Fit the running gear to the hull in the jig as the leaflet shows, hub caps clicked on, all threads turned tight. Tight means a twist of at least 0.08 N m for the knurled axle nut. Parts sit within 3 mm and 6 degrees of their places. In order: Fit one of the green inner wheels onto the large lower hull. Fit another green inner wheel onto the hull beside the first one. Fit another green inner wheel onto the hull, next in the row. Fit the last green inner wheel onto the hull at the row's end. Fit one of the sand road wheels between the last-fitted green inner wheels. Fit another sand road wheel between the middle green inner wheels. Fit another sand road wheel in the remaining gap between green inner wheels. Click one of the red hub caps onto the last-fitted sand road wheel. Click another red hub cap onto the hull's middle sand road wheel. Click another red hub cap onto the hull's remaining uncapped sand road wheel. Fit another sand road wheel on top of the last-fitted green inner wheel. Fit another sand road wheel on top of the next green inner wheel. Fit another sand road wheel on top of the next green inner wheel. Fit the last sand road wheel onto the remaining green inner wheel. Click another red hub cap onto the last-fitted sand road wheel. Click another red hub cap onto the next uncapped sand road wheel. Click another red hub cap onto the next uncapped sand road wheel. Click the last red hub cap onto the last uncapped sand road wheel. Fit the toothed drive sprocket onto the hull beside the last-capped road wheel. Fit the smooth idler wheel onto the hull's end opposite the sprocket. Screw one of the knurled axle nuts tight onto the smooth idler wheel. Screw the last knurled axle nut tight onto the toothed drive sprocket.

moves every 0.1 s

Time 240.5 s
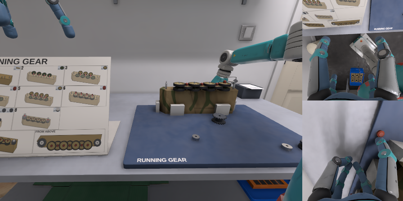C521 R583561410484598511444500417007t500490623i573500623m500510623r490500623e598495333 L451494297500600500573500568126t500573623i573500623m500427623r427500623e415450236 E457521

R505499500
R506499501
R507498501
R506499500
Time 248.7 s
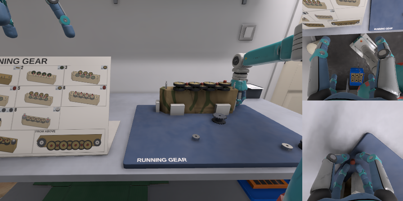C520 R608563402500600499482499402025t500481623i519500623m500519623r481500623e602493332 L451492300500600500574500567126t500573623i573500623m500427623r427500623e414448239 E457521

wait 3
Rt500505500i495500500m500495500r505500500
R501498500
Rt500505500i494500500m500495500r505500500
Rt500505500i494500500m500494500r505500500
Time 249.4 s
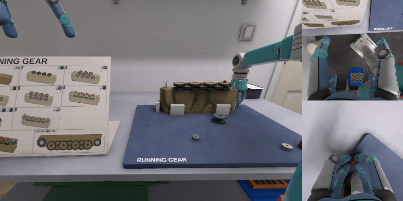C521 R606564402500600499484499401016t500485623i515500623m500515623r485500623e601495332 L451494298500600500573500568126t500573623i573500623m500427623r427500623e415450236 E457521

Rt500505500i494500500m500495500r505500500
Rt500505500i494500500m500494500r505500500
Rt500501500i494500500m500498500r506500500
R500499499t500503498i494500497m500494497r505500497
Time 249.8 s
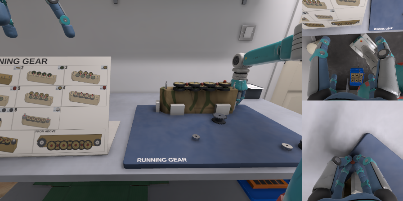C521 R606564402500600499484499401009t500489624i511500625m500512624r488500624e601495332 L451494298500600500573500568126t500573623i573500623m500427623r427500623e415450236 E457521

Rt500507496i489500493m500488493r511500493
Rt500511494i484500489m500484490r515500490
hold
hold
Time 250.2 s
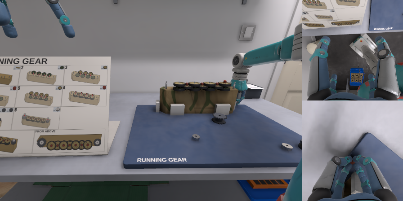C521 R606564402500600499484499401007t500490623i510500623m500510623r490500623e601495332 L451494297500600500573500568126t500573623i573500623m500427623r427500623e415450236 E457521

hold
hold
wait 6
R501493499500501500500
R500487499500502500500
